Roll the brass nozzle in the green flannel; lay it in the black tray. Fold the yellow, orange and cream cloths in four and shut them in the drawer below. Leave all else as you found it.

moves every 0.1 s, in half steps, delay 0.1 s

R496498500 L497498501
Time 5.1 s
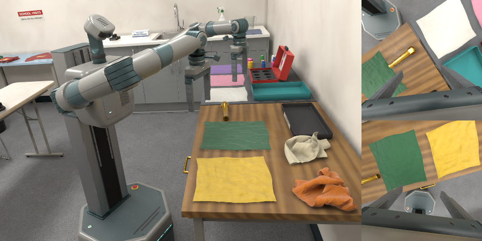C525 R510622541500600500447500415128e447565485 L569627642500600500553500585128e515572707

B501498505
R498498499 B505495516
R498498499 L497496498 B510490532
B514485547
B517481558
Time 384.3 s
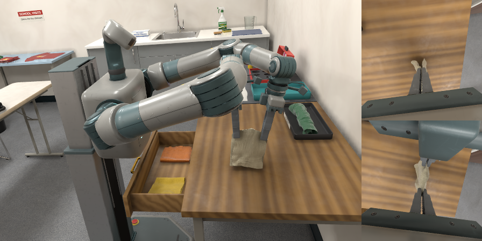C525 R541637494505600495488495401005e516562416 L565639491479598497488495401004e548575572

R480494447485500494500 L480486447485498494500e496492484
R481494445486498492500 L483486446485498494500
R483492446486498492500 L483488446485500494500
R484494449487500495500 L485490447488500493500
R485494454489500496500e480490479 L485490454490500494500
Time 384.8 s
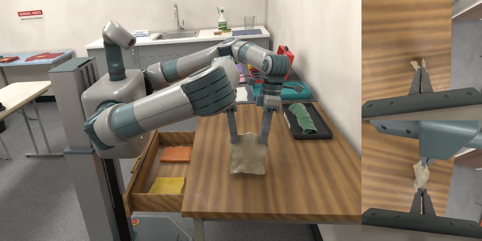C525 R537636480512598483488485402005e511559409 L561636477485598486488484402004e547573568

R488496461490500497500 L488492461491498495500
R491496472493500496500 L491494472493500496500
R492498482495500497500 L492496482495500497500
R496498491 L496496491
hold
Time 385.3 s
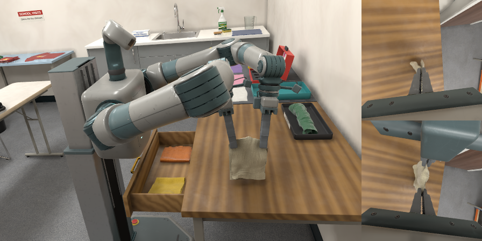C525 R536635473514596478488480403005e508557406 L559635470488598481488480403004e547573565

hold
hold
hold
hold
L498498503
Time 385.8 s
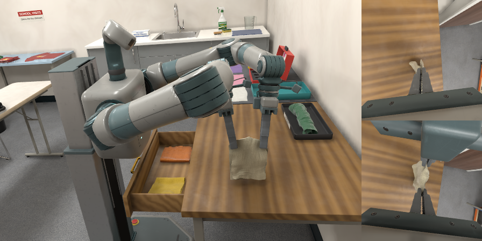C525 R536635472514596478488479403005e508557406 L559635469489598481488480403004e547573564

R498496503 L497498505
hold
hold
hold
hold
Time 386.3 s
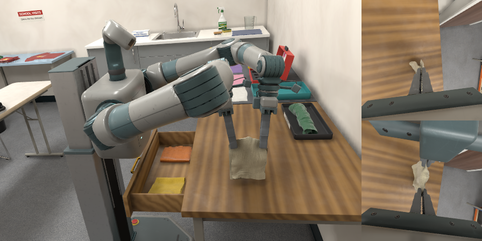C525 R536635473514596478488479403005e508557406 L559635470489598481488480403004e547573565

hold
hold
hold
hold
R497504505497500501500 L500502504497500501500
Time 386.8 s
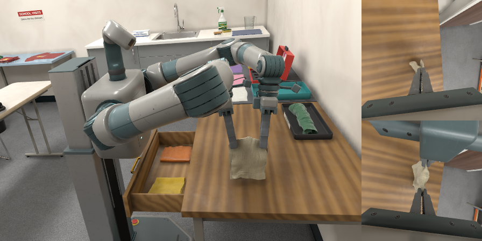C525 R536635473514596478488479403005e508557406 L559635470489598481488480403004e547573565

R498508511496500500500 L499508509495500501500
R500516516493500500500 L502516517493500500500e510514531
R502522524490500501500 L502522524490500501500e512518544
R503524527490500501500 L502524529488500500500
R502524532488500500500 L501524531487500502500
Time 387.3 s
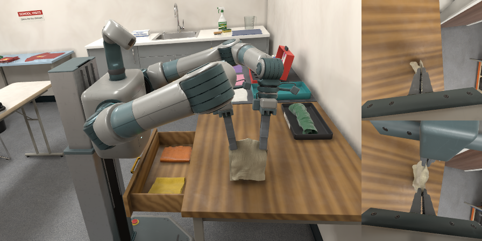C525 R536639476514595473488474404005e513557413 L560639473488596476488474404004e548576572

R501520533488500500500 L501518533487500502500
R502516536487500502500 L502516536489500503500
R504512541489500503500 L504512541489500503500
R503510546490500501500 L504512544489500503500
R505512547490500501500e529500573 L505512547490500501500
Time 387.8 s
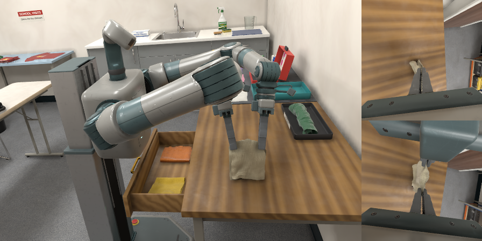C525 R537643483513593465488466407005e519558424 L561643480487594468488466407004e550581583

R505514547488500500500 L505514547490500501500
R504520544487500502500 L504518544487500502500e499526564
R504524541487500502500 L504524541487500502500e498536566
R503530539487500502500 L505530540487500502500e497538565
R503532539488498500500 L504534537487500502500
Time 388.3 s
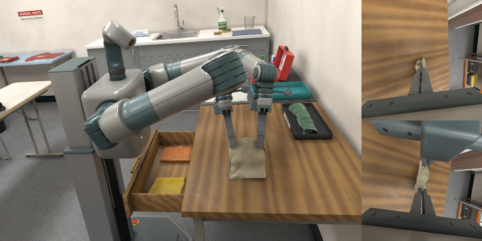C525 R538648494511589456489457411005e526559445 L562648491486590459489457410004e550588601

R502534536488498500500 L504536537487500502500
R501534533488500500500 L501534533487500502500
R502534532488500500500 L501532531487500502500
R502532529490500501500 L502532529488500500500
R503532527490500501500 L503532527490500501500
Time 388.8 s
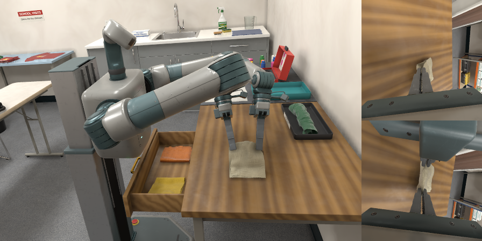C525 R539656502511584448489449415005e530565460 L563656499485585450489448415004e548598613

R503532527490500501500 L503532527490500501500
R503534527490500501500 L503532527490500501500
R501532526490500501500 L503530527490500501500
R500526523493500500500 L500528523492500502500e488526532
R499522518493500500500 L501522519493500500500e489524526
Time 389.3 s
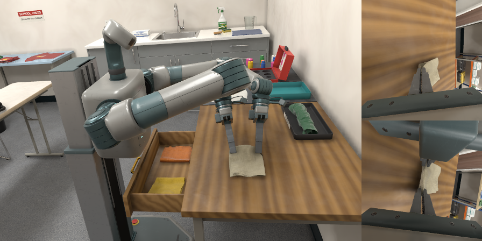C525 R540663508510581442490442419005e532571469 L564663505484581444490442419004e546605621

R500516512 L500518512e494518515
R500512507 L500512507497500501500
hold
R497502501
hold
